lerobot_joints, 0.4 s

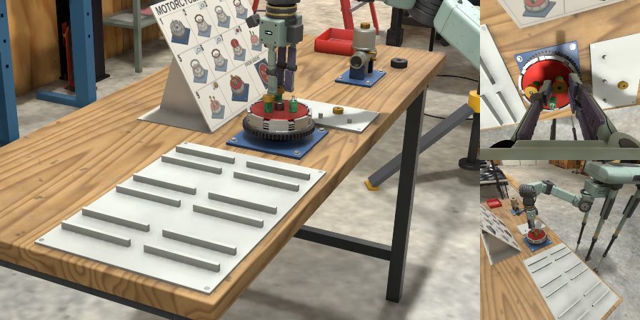R joints 26 106 -78 93 -73 101 60, 699 202 107, 0 0 -100, 18 -98 0, 30. Torso joints 619. Base. Camera -447 1326 626, 69 -61 -40, -66 -75 2
{"j1.pos": 25.6, "j2.pos": 105.6, "j3.pos": -77.6, "j4.pos": 93.0, "j5.pos": -73.4, "j6.pos": 101.3, "j7.pos": 60.2, "grip.pos": 25, "t1.pos": 618.6, "forward.pos": 0.0, "left.pos": 0.0, "turn_left.pos": 0.0}

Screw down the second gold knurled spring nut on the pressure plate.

{"j1.pos": 25.3, "j2.pos": 104.6, "j3.pos": -76.5, "j4.pos": 92.9, "j5.pos": -74.4, "j6.pos": 102.5, "j7.pos": 7.7, "grip.pos": 25, "t1.pos": 617.9, "forward.pos": 0.0, "left.pos": 0.0, "turn_left.pos": 0.0}
